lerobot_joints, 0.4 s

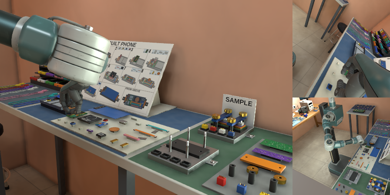R joints 60 53 -79 105 98 -54 -49, 451 -77 39, 0 3 -100, -1 100 3, 7, tips 17 31 106, 18 62 108, 7 43 74, -10 40 66, -21 39 59. Torso joints 685. Base. Camera -48 -876 332, 72 65 -25, 68 -74 1
{"j1.pos": 60.4, "j2.pos": 52.5, "j3.pos": -78.5, "j4.pos": 105.4, "j5.pos": 97.8, "j6.pos": -54.1, "j7.pos": -49.2, "grip.pos": 7, "thumb_x.pos": 17.3, "thumb_y.pos": 31.1, "thumb_z.pos": 106.4, "index_x.pos": 17.7, "index_y.pos": 62.3, "index_z.pos": 108.2, "middle_x.pos": 6.7, "middle_y.pos": 43.5, "middle_z.pos": 74.4, "ring_x.pos": -9.6, "ring_y.pos": 40.0, "ring_z.pos": 65.8, "little_x.pos": -21.5, "little_y.pos": 38.6, "little_z.pos": 59.5, "t1.pos": 685.2, "forward.pos": 0.0, "left.pos": 0.0, "turn_left.pos": 0.0}

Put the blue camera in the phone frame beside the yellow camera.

{"j1.pos": 59.3, "j2.pos": 55.7, "j3.pos": -78.4, "j4.pos": 106.1, "j5.pos": 97.7, "j6.pos": -54.7, "j7.pos": -51.3, "grip.pos": 7, "thumb_x.pos": 17.3, "thumb_y.pos": 31.3, "thumb_z.pos": 106.4, "index_x.pos": 17.5, "index_y.pos": 62.1, "index_z.pos": 108.0, "middle_x.pos": 6.6, "middle_y.pos": 43.7, "middle_z.pos": 74.1, "ring_x.pos": -9.6, "ring_y.pos": 40.1, "ring_z.pos": 65.7, "little_x.pos": -21.3, "little_y.pos": 38.6, "little_z.pos": 59.4, "t1.pos": 685.2, "forward.pos": 0.1, "left.pos": 0.0, "turn_left.pos": 0.0}
